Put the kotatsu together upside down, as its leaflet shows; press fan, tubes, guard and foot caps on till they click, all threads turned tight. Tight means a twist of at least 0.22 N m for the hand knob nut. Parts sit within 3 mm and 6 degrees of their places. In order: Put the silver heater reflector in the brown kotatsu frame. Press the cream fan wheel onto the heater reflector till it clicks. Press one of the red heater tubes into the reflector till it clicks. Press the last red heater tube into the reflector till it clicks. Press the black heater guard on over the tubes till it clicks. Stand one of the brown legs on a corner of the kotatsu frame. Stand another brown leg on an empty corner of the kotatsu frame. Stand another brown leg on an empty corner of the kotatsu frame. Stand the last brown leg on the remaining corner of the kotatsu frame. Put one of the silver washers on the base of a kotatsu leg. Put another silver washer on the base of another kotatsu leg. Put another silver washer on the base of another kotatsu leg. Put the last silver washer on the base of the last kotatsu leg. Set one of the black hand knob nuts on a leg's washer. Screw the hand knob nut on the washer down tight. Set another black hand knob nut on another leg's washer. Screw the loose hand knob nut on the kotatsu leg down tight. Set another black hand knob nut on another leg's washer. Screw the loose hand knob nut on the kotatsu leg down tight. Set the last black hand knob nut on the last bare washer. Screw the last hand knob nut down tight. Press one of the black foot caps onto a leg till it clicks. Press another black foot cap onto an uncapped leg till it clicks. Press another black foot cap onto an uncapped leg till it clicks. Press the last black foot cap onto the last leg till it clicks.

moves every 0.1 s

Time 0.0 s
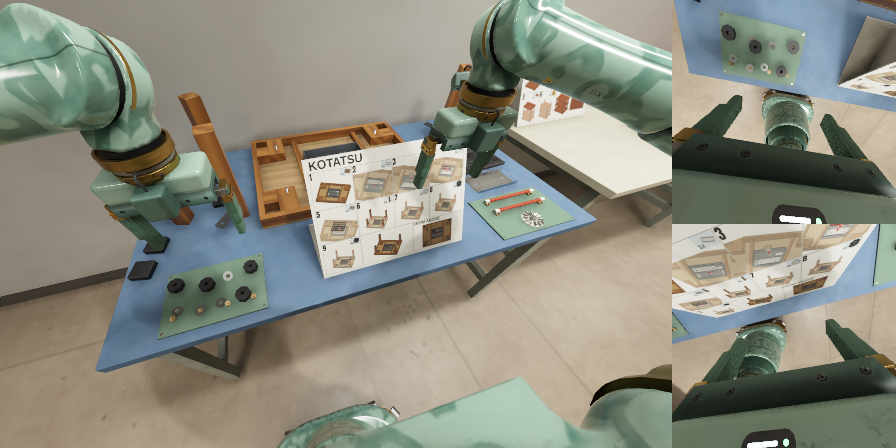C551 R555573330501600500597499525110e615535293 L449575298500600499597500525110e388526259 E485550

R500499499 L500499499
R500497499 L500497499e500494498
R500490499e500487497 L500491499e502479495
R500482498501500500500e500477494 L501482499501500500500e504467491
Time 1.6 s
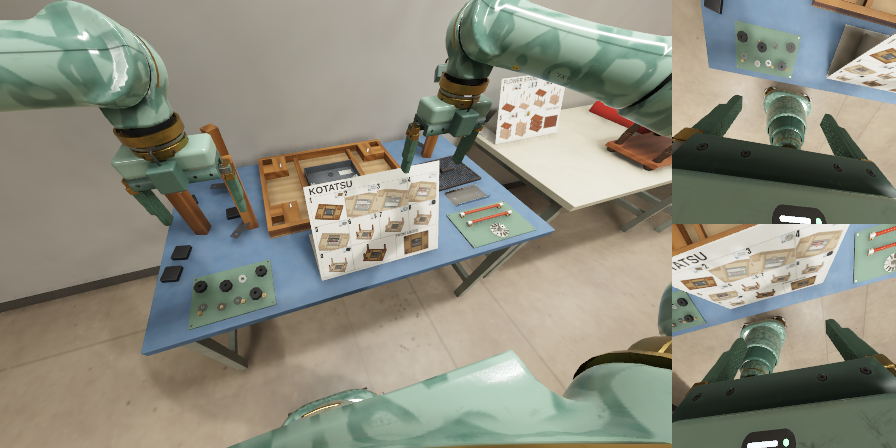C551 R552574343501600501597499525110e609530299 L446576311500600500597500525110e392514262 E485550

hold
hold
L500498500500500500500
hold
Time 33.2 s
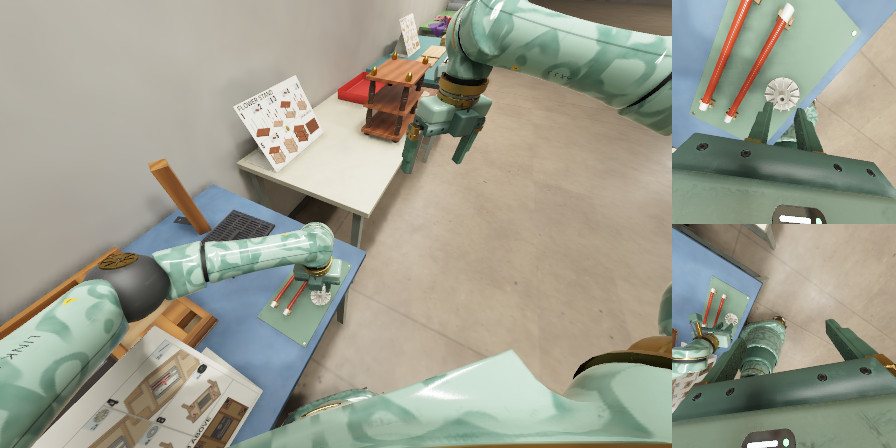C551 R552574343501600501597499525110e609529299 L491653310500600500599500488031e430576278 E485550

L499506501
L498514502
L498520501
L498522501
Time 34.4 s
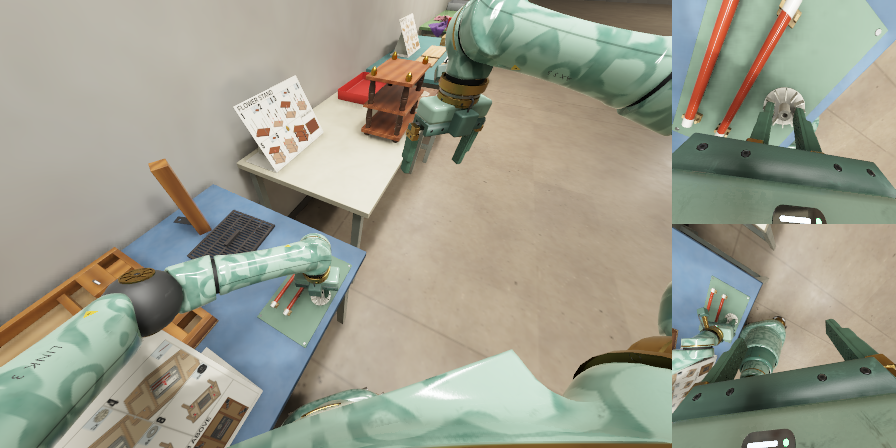C551 R552574343501600501597499525110e609529299 L490664311501600500599499488013e433582275 E485550

L500500500
hold
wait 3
L500492500
L500483500
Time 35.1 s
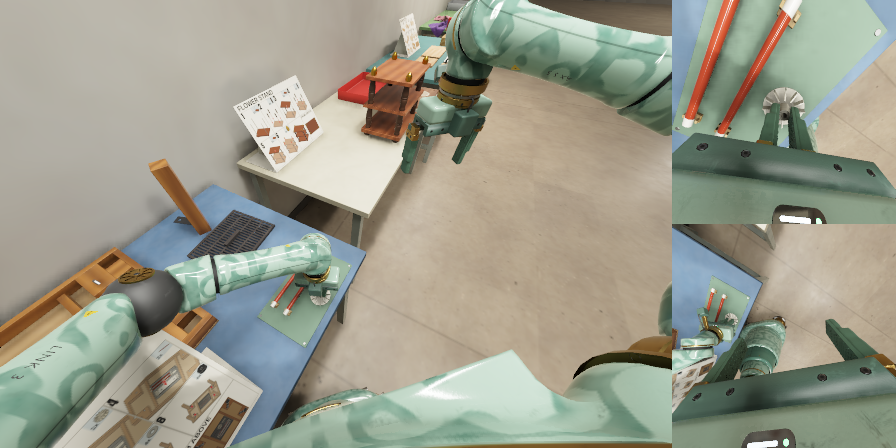C551 R552574343501600501597499525110e609529299 L490663311501600500599499488014e433581275 E485550

L500468500e490480509
L498456499
L488453498
L475460496
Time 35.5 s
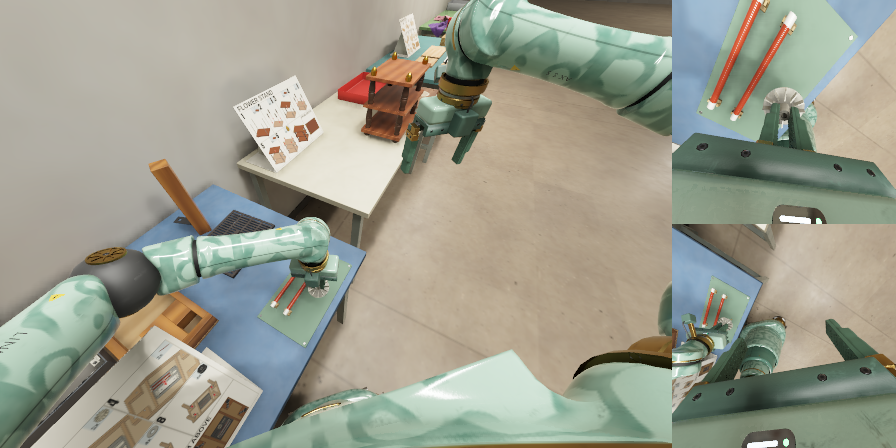C551 R552574343501600501597499525110e609530299 L488648311501600500599499488014e426572279 E485550

L456469494
L441478492
L433482491
L430483492
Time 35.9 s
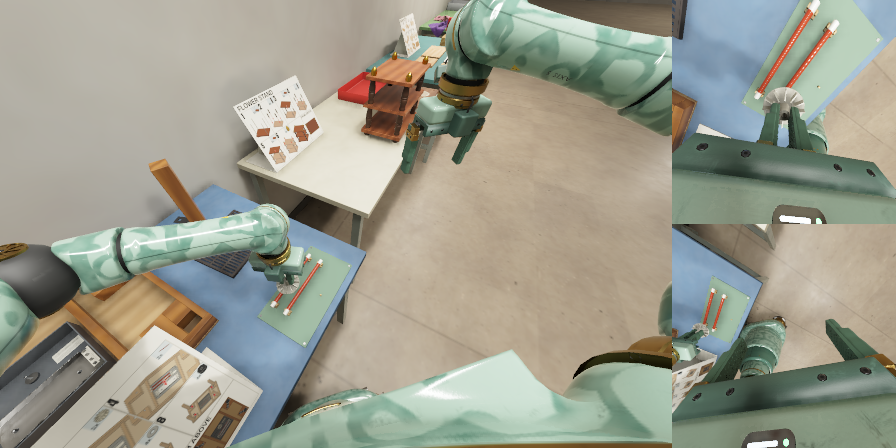C551 R552574343501600501597499525110e609530299 L467637309501600500599499488014e405564273 E485550

L431483491
L430482491
L429482491500500501500
L430482491
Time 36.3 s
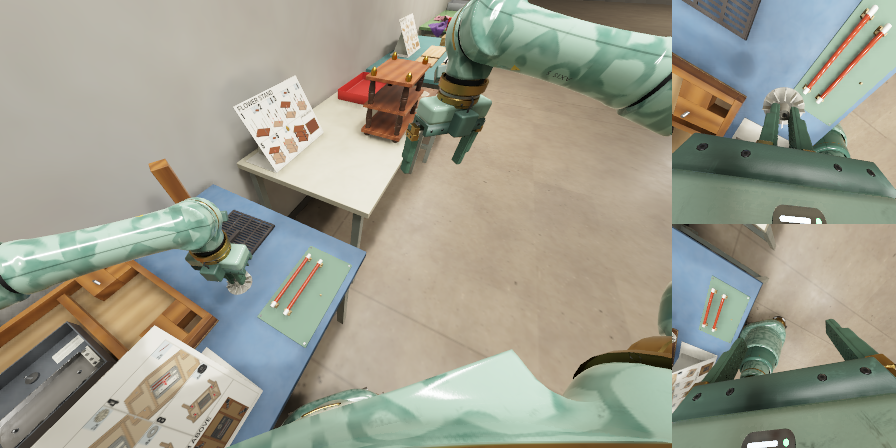C551 R552574343501600501597499525110e609530299 L438630306501600500599499488014e385558259 E485550

L429482491
L430483491
L431482491
L430483491
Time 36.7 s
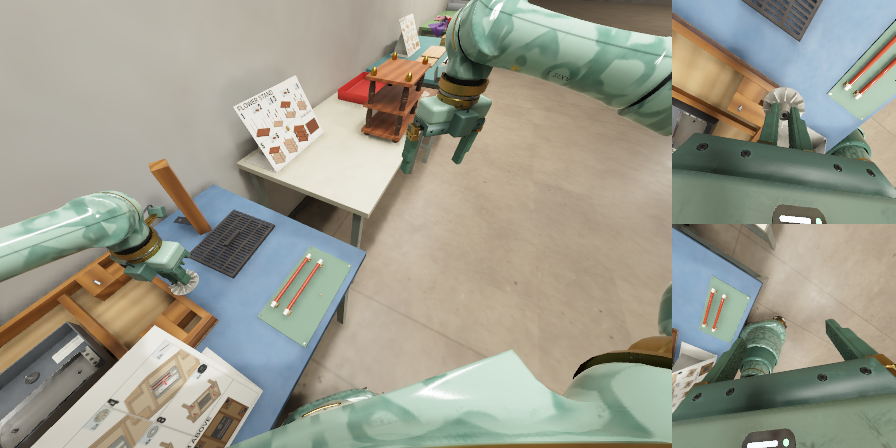C551 R552574343501600501597499525110e609530299 L409623302501600500599499488014e373552241 E485550

L434489487
L440499480
L457517470
L475535462
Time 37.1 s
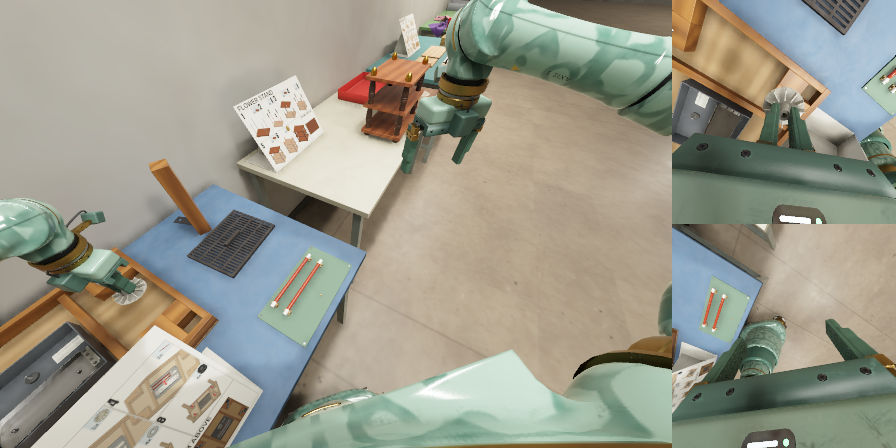C551 R552574343501600501597499525110e609530299 L386622295501600500599499488014e367550227 E485550

L492546458
L503547460
L506537469
L505525479
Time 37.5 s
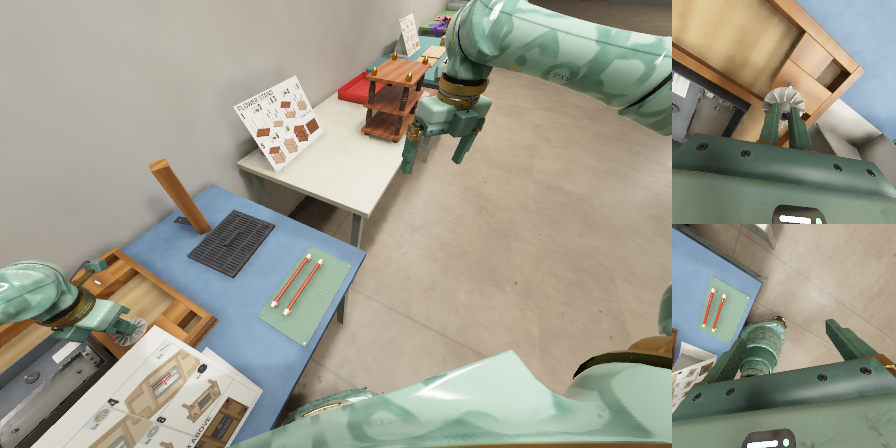C551 R552574343501600501597499525110e609530299 L384641279501600500599499488014e366554216 E485550

L502512490
hold
hold
hold
R500499499 L501498500
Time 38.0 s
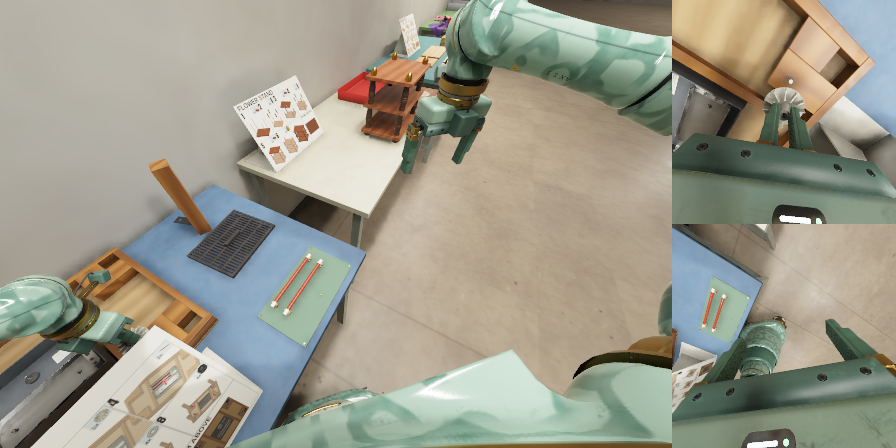C551 R552574343501600501597499525110e609530299 L385644277501600500599499488014e366555215 E485550

R500498499e500502501 Le499501500
Re500505501 Le498504498
Re500508502 Le497508496
Re500509502 Le497510496
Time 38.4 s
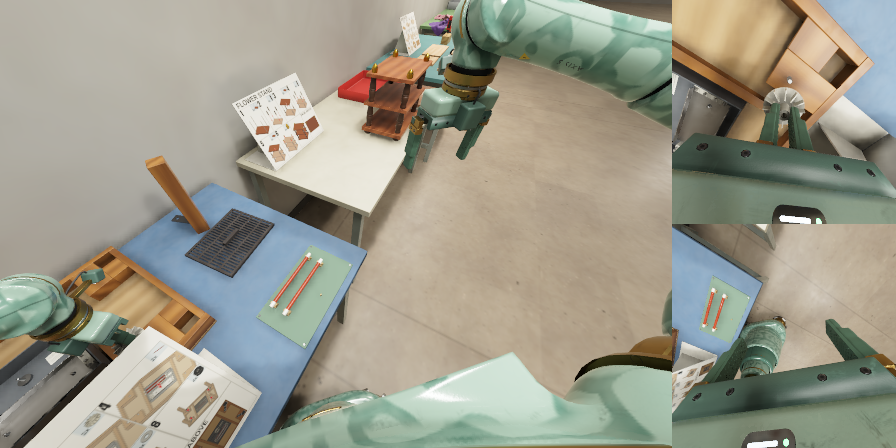C551 R552569341501600501597499525110e610527298 L385639275501600500599499488014e366552213 E485550

R500500500e500509502 L499499499e497510496
R500500500e499507502 L500500499e498508497
Re500505502 Le499506499
hold
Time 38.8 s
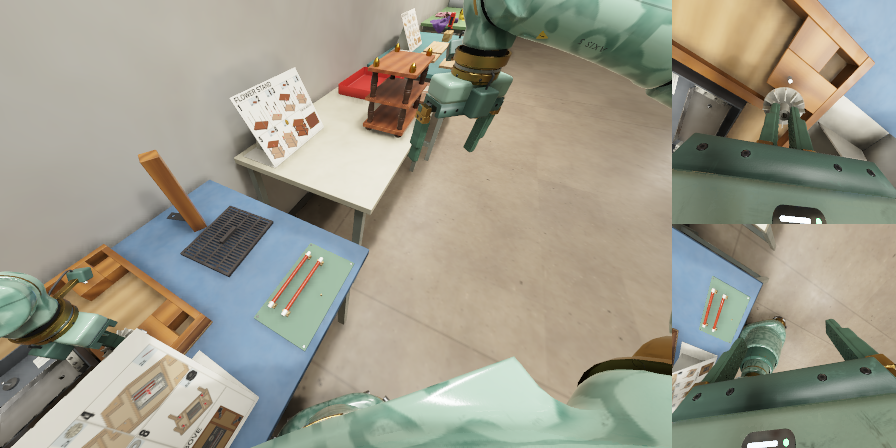C551 R553564339501600501597499525110e610525297 L386634273501600500599499488014e366550209 E485550

hold
hold
hold
L490500497
L477500494
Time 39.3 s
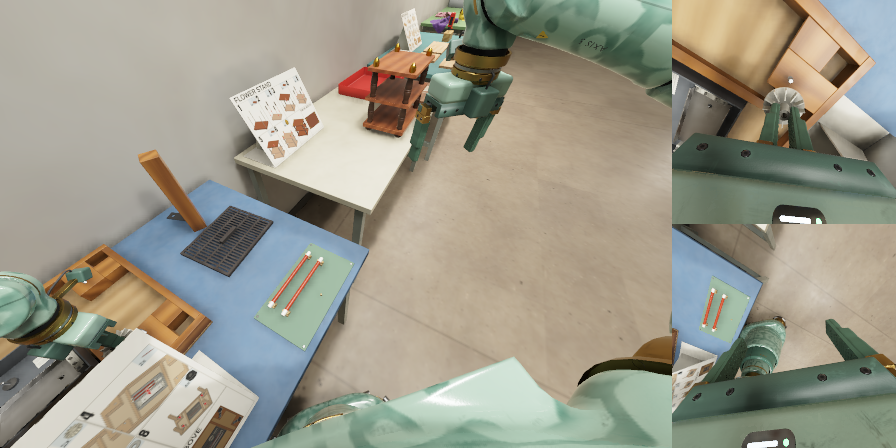C551 R553564339501600501597499525110e610525297 L384634272501600500599499488014e365550209 E485550

L458499490
L443499486500500501500
L432499484
L429500483
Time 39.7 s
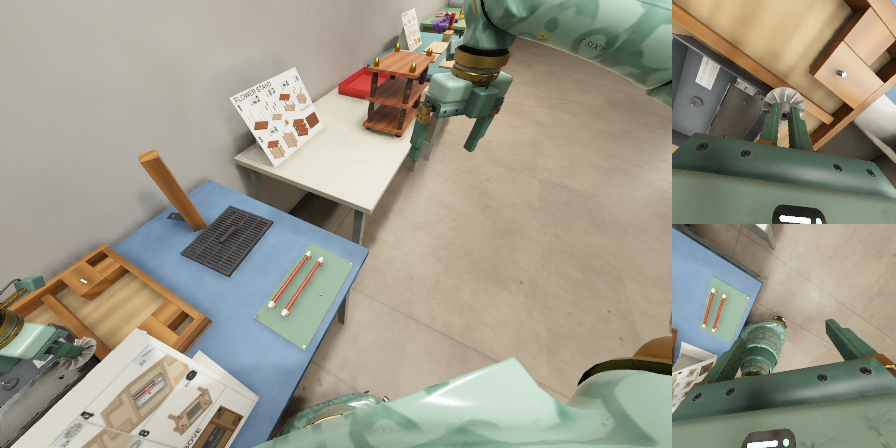C551 R553564339501600501597499525110e610525297 L363634268501600500599499488014e365548203 E485550

L428500483
L429499483
L431500483
L438503484
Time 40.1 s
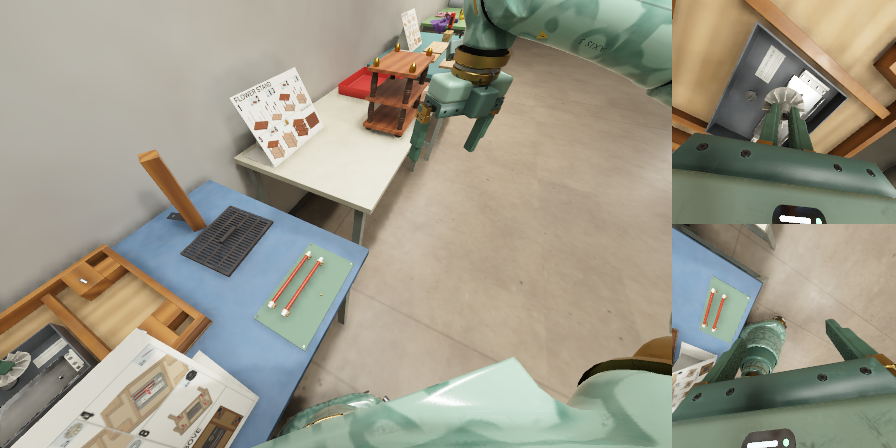C551 R553564339501600501597499525110e610525297 L334634261501600500599499488014e365549204 E485550

L455515489
L473526494500500502500
L488529498
L497524500
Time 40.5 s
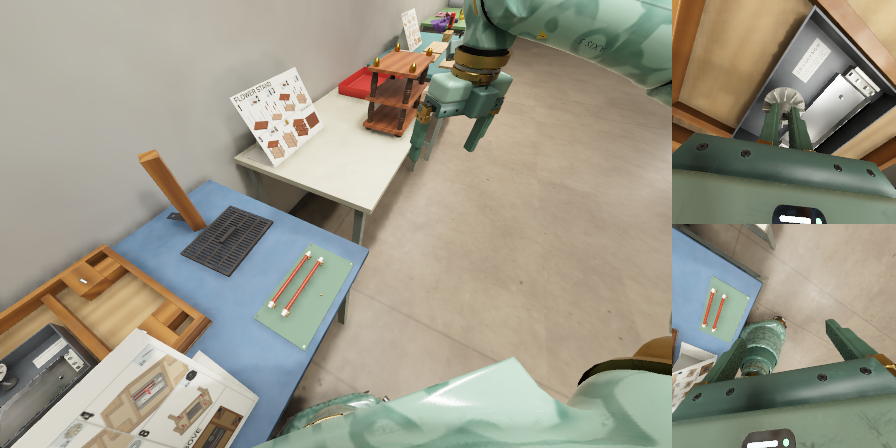C551 R553564339501600501597499525110e610525297 L320642258500600500599500488014e366555212 E485550

L501514500
L501505500e500500504
hold
hold
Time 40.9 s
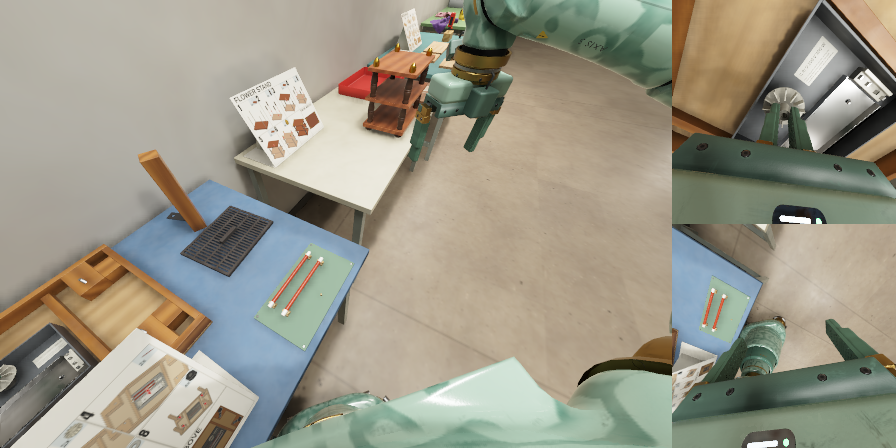C551 R553564339501600501597499525110e610525297 L320646258499600500599501488014e367556214 E485550

hold
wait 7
L501500499500500499500
L502501498
L502504498
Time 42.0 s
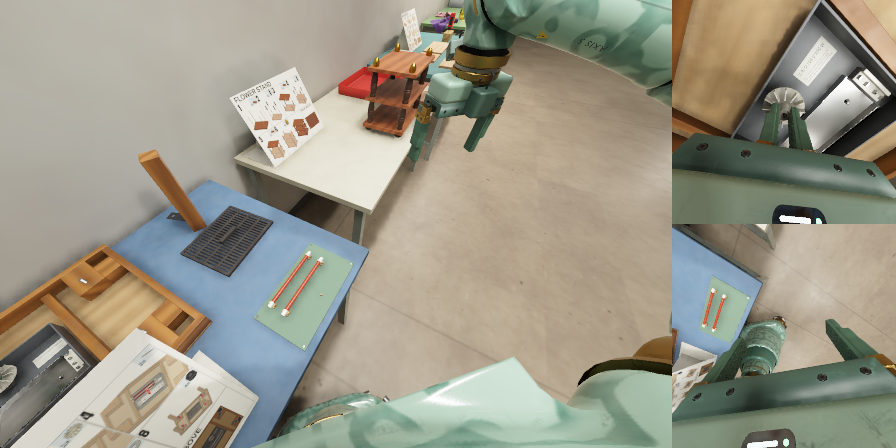C551 R553564339501600501597499525110e610525297 L321646258500600500599500488014e367556214 E485550

L501506498
L501507499
L500506499
hold
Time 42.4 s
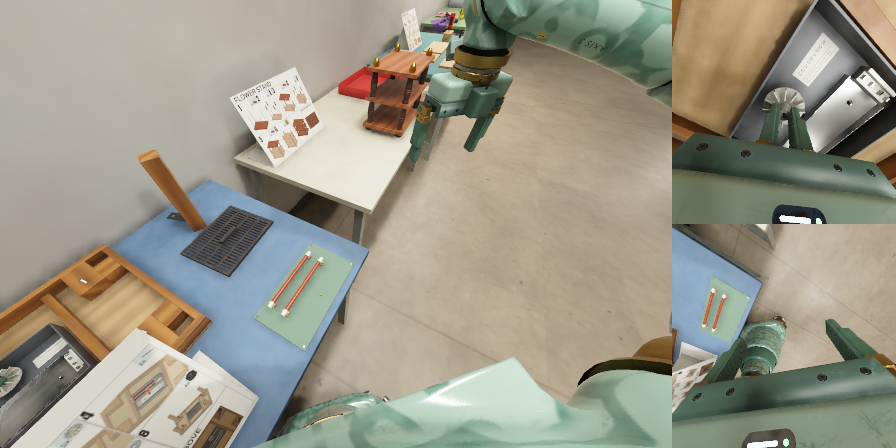C551 R553564339501600501597499525110e610525297 L321649257500600500599500488014e367558215 E485550

L500501500
hold
hold
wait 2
L500502500
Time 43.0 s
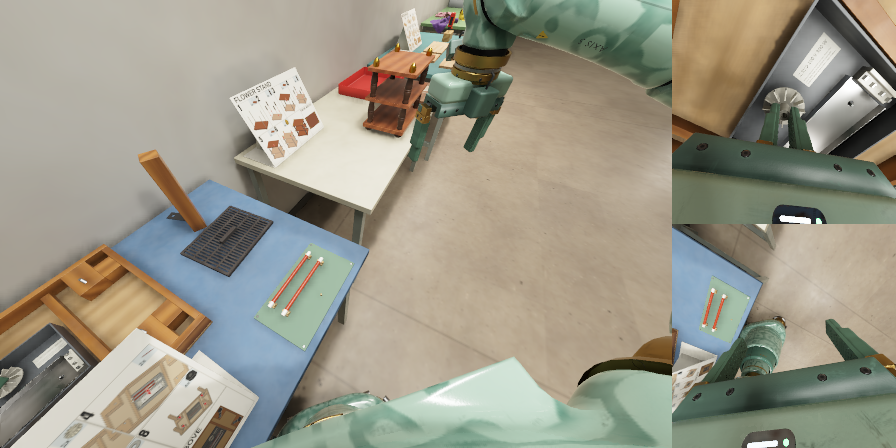C551 R553564339501600501597499525110e610525297 L321649257500600500599500488014e367558215 E485550

L500505500
L501509500
L500510499
L500510499
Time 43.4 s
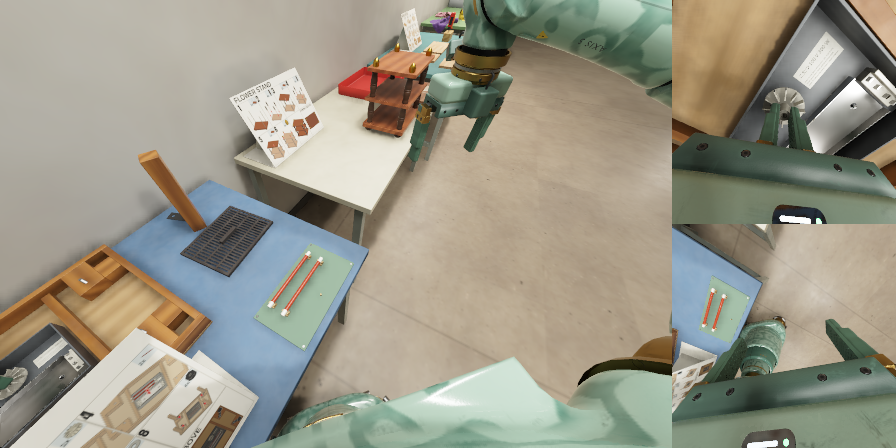C551 R553565339501600501597499525110e609525297 L320652257500600500599500488014e367560217 E485550

L500512499
L500512500
hold
hold
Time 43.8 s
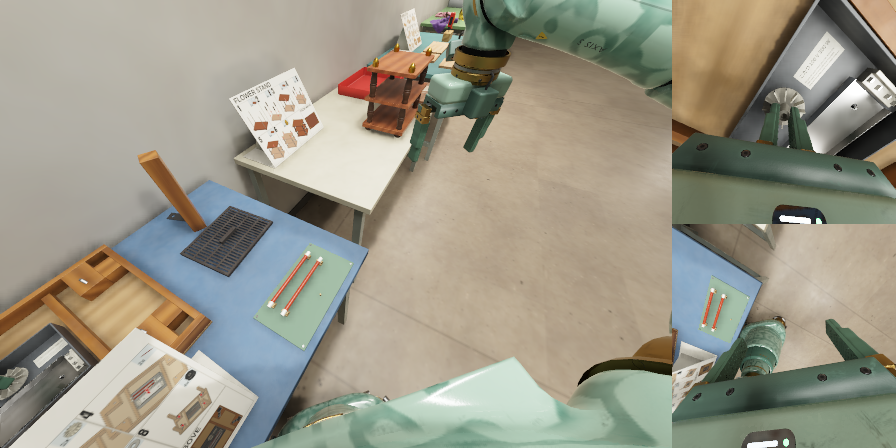C551 R553565339501600501597499525110e609525297 L320652257500600500599500488014e367561218 E485550

L500507499
L500504499
L500500499
L500497499
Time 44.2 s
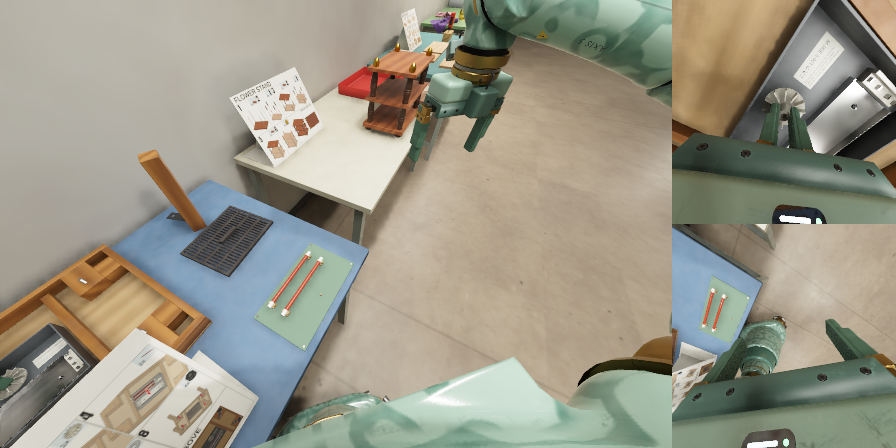C551 R553564339501600501597499525110e610525297 L321652257500600500599500488014e368560216 E485550

hold
L500496500
hold
hold
L500496499500500500516
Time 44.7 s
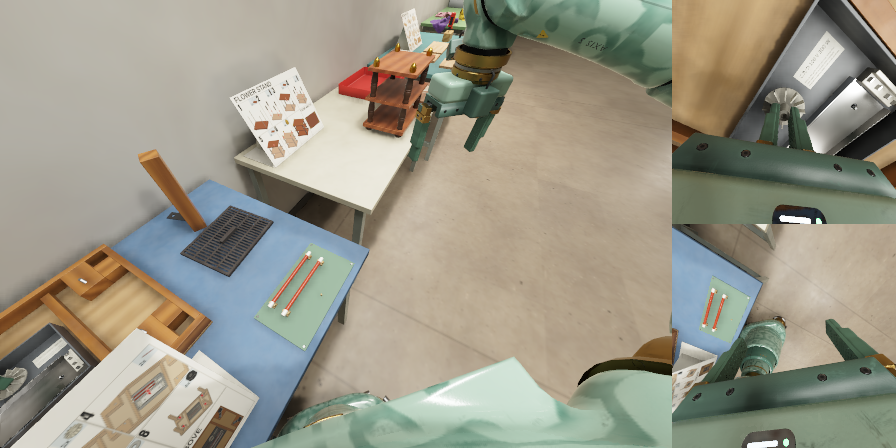C551 R553564339501600501597499525110e610525297 L321652257500600500599500488014e368560216 E485550

hold
hold
L501500500
hold
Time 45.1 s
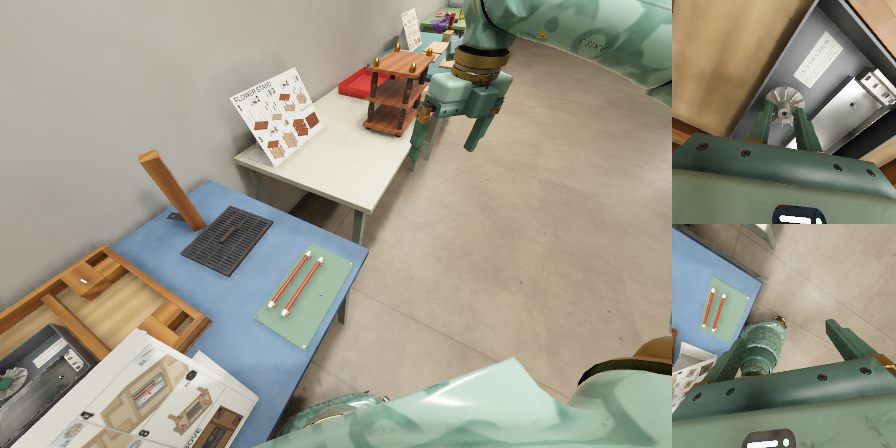C551 R553564339501600501597499525110e610525297 L321651257500600500599500488030e368559216 E485550

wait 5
L500500499
hold
hold
hold
L500488500
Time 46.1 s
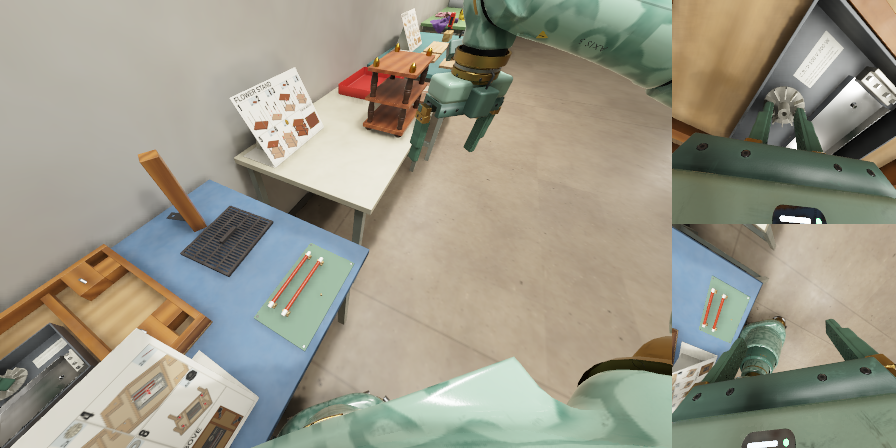C551 R553564339501600501597499525110e610525297 L321651257500600500599500488030e368559216 E485550

L501475500
L505465502
L513464505500501500500
L528474513500502500500
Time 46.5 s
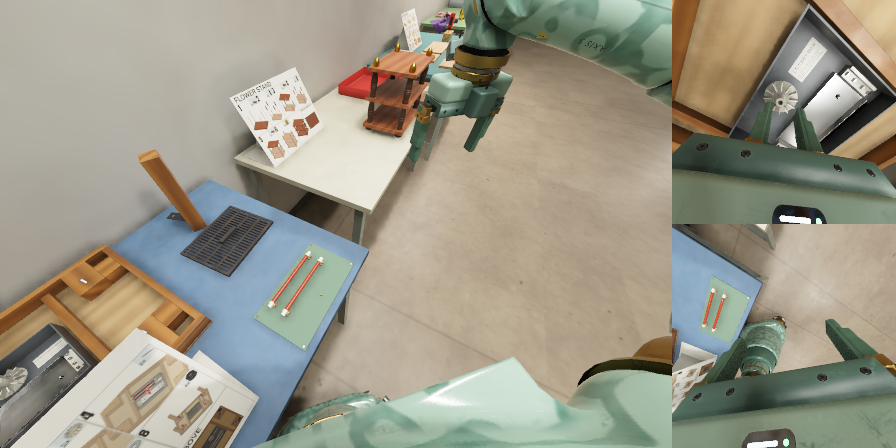C551 R553564339501600501597499525110e610525297 L323639258500600500599500488030e366552209 E485550

L544486521500503499500
L556492527500504499500
L561493528500505499500
L564493530500505499500
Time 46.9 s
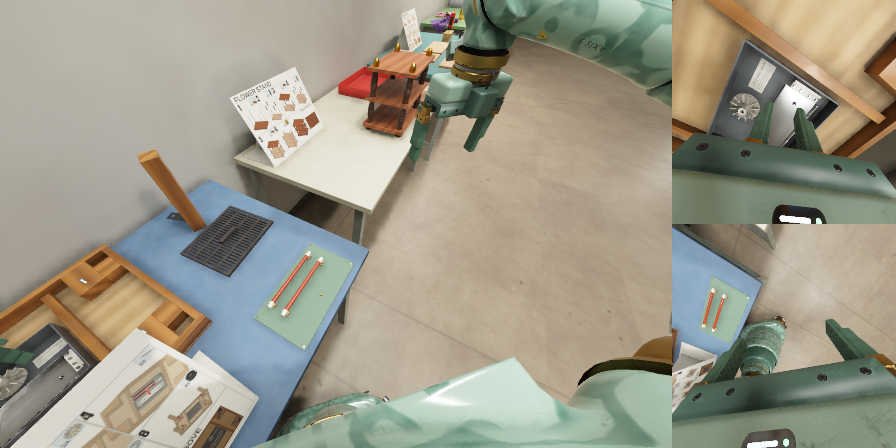C551 R553564339501600501597499525110e610525297 L341635266500600500599500483030e365549205 E485550

L564493530500505499500e500501513
L565492530500505499500e500501520
L564492530500505500500
L565492530499505500500
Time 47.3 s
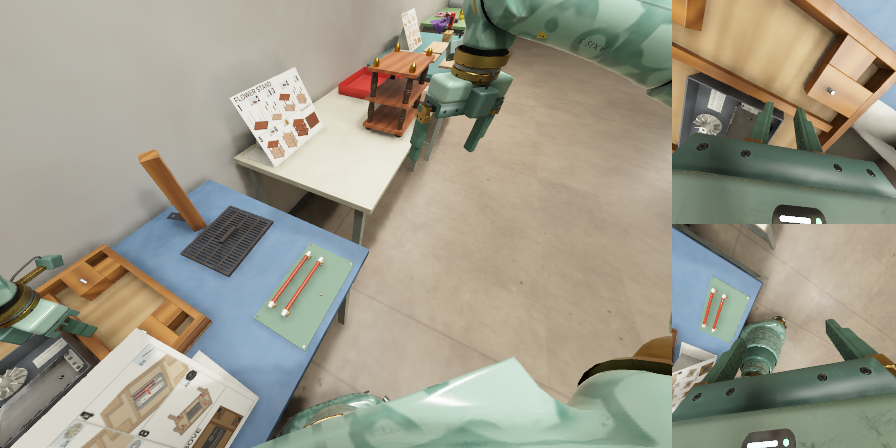C551 R553564339501600501597499525110e610525297 L371631280500600500597500475030e366550213 E485550

L564492530499505499500
L564492530500505499500
L564493529500505499500
L564492529500505499500
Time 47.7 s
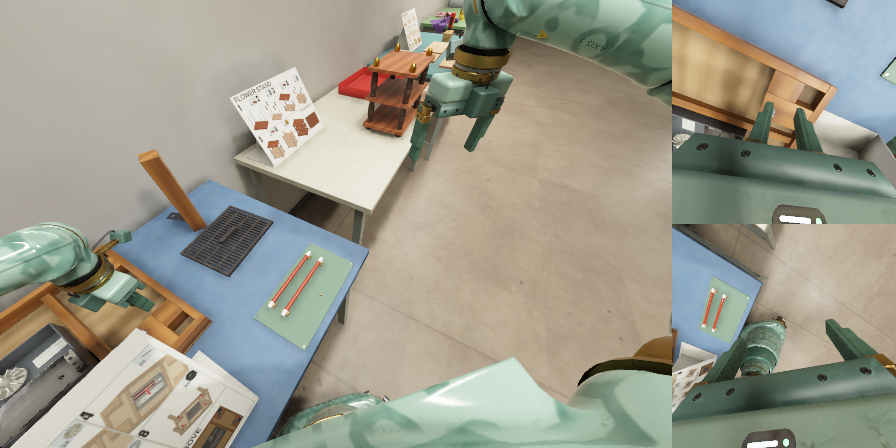C551 R553564339501600501597499525110e610525297 L397628292500600500595500469030e369554229 E485550

L563492529500505500500e518502550
L564492530500505500500
L562492529500504500500
L561492528501504499500
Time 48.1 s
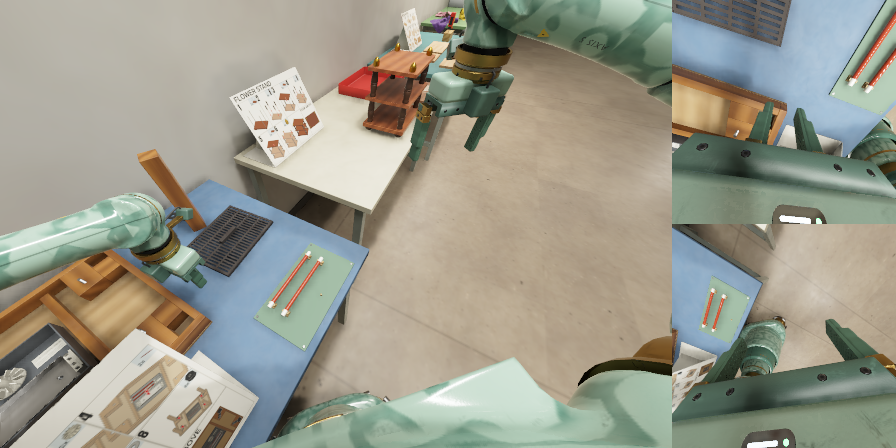C551 R553564339501600501597499525110e610525297 L423625304500600499593500462030e379554250 E485550

L556493525501504499500
L543495519500504499500
L528496513
L513497506
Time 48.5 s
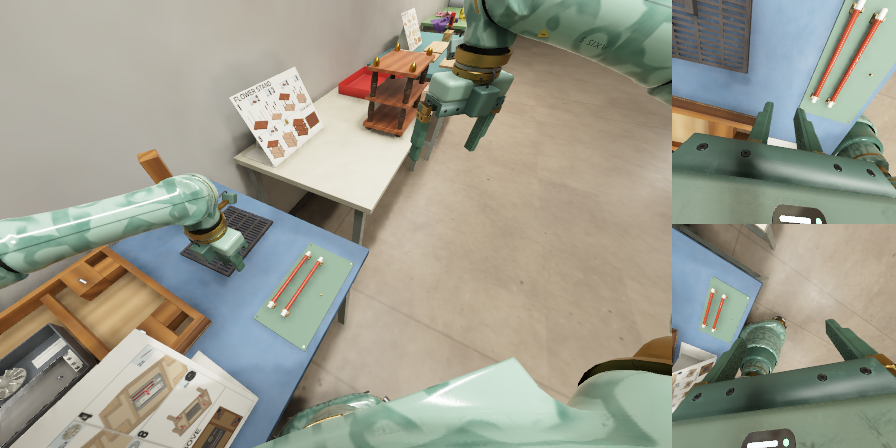C551 R553564339501600501597499525110e610525297 L442623313500600499591499458030e390554264 E485550

hold
L500500500501500500500
hold
hold
